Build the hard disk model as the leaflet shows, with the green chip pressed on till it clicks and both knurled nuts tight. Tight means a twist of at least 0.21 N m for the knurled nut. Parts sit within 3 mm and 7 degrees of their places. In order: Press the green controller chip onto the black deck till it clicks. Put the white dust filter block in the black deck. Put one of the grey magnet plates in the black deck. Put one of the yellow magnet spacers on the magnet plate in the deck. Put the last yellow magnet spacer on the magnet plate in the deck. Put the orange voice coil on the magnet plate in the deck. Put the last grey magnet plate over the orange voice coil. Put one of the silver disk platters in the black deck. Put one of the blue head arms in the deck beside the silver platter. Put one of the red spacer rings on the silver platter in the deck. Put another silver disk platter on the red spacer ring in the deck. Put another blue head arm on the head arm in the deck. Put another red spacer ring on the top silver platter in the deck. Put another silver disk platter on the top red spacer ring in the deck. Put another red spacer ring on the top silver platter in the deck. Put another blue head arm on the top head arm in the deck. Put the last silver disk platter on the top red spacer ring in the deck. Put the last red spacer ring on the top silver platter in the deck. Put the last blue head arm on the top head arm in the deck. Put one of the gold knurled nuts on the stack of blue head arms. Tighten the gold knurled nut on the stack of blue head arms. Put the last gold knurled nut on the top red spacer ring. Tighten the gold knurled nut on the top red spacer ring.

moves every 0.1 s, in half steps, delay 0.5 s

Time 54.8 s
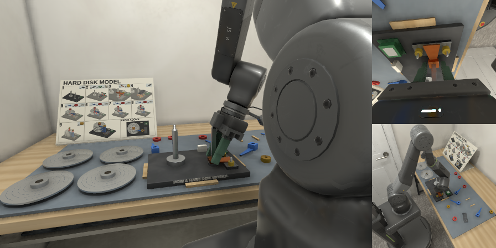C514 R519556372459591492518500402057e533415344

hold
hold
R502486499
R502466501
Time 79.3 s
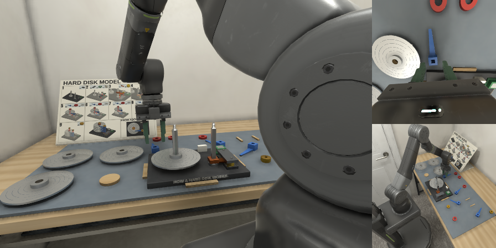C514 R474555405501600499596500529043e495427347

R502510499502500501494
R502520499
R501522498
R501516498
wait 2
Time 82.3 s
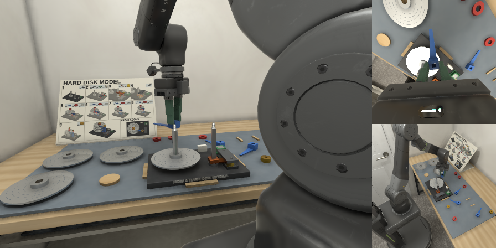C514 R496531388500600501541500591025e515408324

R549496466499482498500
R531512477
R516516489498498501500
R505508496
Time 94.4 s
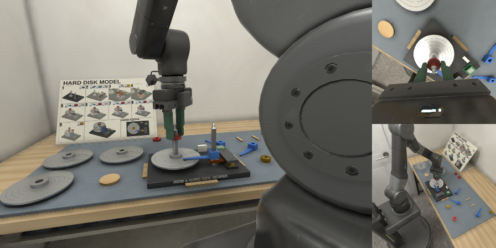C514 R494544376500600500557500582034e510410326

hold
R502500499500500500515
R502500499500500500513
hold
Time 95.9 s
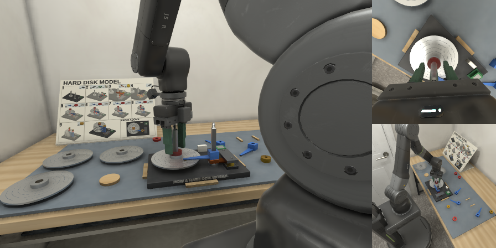C514 R493548376500600500557500582047e509410327

R405532547498498501500
R409546546
R416554540
R425556535
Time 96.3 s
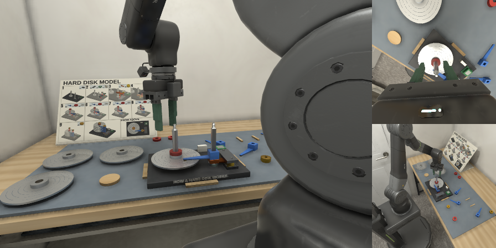C514 R482533382500600501557500582047e508409323

R438552530
R453546524
R467538517
R480530510
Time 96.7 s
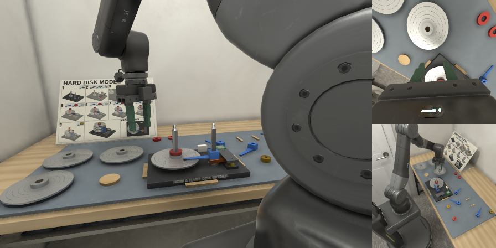C514 R462541392501600499557500582047e493420334

R491520505
hold
hold
R502498499
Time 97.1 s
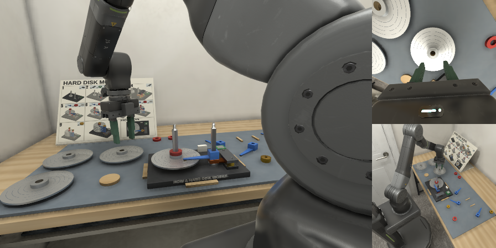C514 R449552398500600499557500582047e483430341

hold
R502506499
R504516499502502499500
R504522499
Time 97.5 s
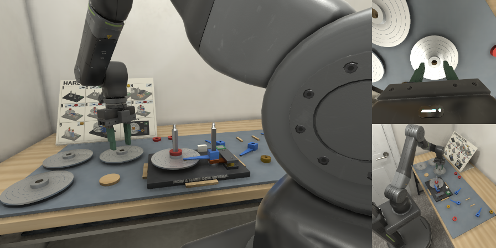C514 R447555399500600499556500583047e482432342

R502520499
R502514499
hold
hold
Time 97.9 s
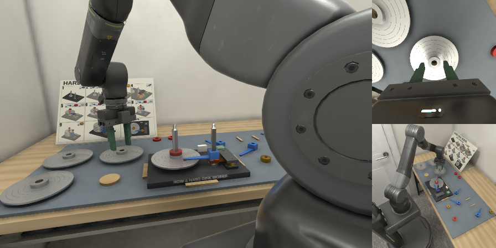C514 R447557399500600500557500582047e481433343

hold
hold
R502498499500500500476
hold
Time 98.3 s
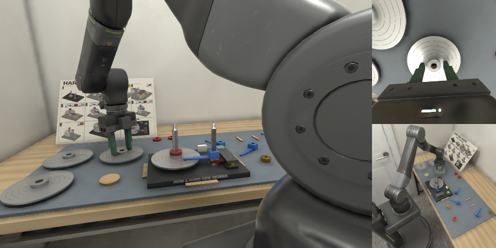C514 R447561399500600500557500582047e480435344

hold
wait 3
R501494498
R503476497
R505452496
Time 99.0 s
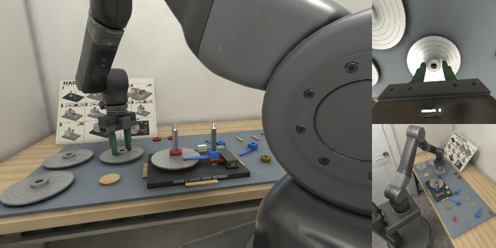C514 R447561399500600500557500582036e480435344

R517428493500504500500
R531412485500506500500
R551408475500510500500
R568416467500514500500
R578428460498516501500
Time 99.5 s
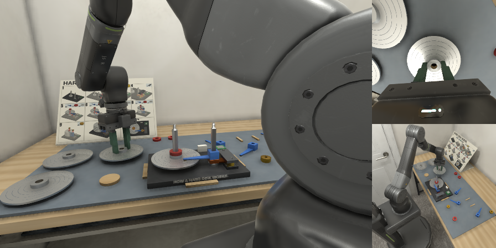C514 R447556399500600500557500582035e482432342

R586436457498516501500
R591446454500516500500
R593456453499516498500
R591470454499514498500
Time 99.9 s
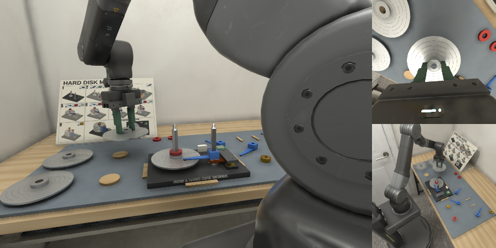C514 R457538394500600501563499577035e493419333

R584482458500512500500
R571496464
R555508472499504498500
R534518482
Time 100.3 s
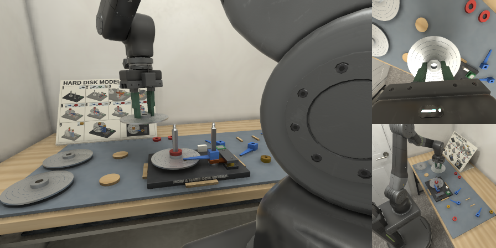C514 R476526385500600500572500569035e509408321

R518520489
R507512494
hold
R502498499
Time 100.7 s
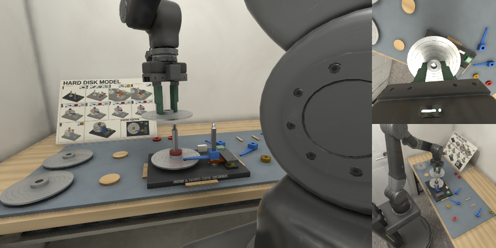C514 R491525377500600500576500565035e518404314

hold
R502502499
R499516498501500502500
R499528498
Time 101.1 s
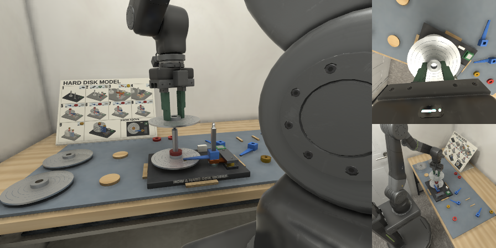C514 R494528376501600500576500565035e518404315

R500528500
R500526500
R500534500
R501546498
R501554498
R502554499
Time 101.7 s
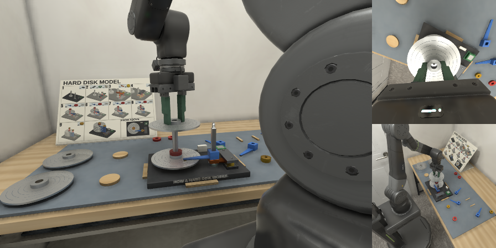C514 R494532376500600500576500565035e516406318

R502542499
R501526498
R501512498
hold
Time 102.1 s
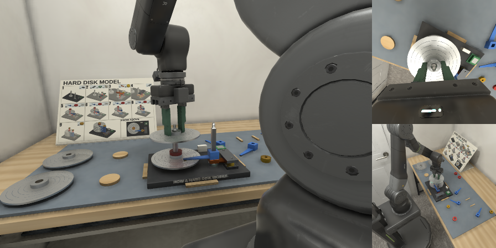C514 R494541376500600500576500565035e511409325

hold
R501498498
hold
hold
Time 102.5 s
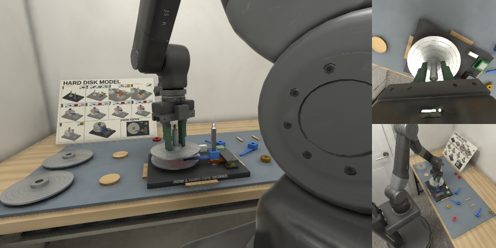C514 R494550376500600500576500565035e507412329

hold
R502498499500500500515
R502498499500500500508
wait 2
R499490498
R499468498
R500438500
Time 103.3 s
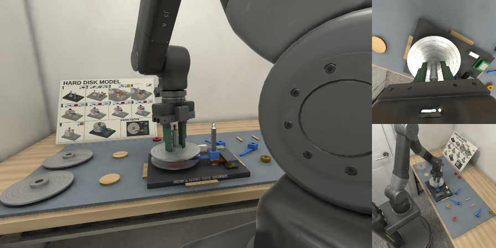C514 R494550376500600500576500565035e507412329

R502408499
R515402510
R544430540500502500500
R571472568498504501500
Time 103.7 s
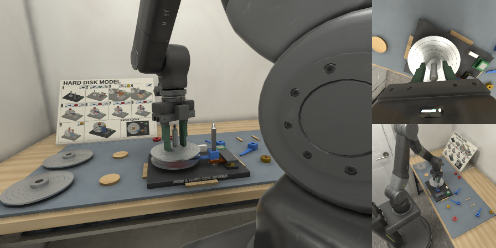C514 R493547376500600500576500565043e509411327

R585514580498508499500
R587538582499508498500
R584552578500508500500
R581560575502508499500
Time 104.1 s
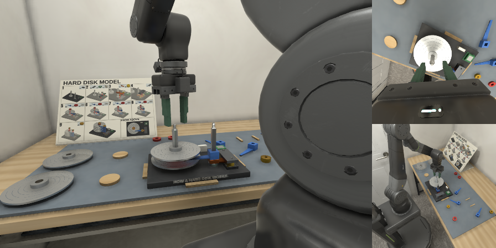C514 R498529380499600501577500564043e518405317

R575566568501508498500
R566566558501506498500
R550562546502504499500
R536554532
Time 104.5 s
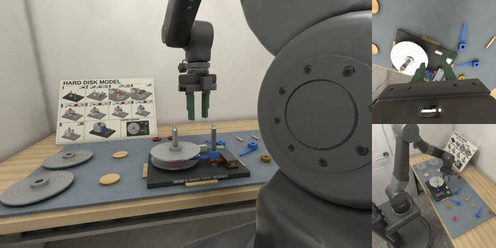C514 R515535398499600499580501560043e521410333

R521542517
R510530507
R502514501499502498500
hold
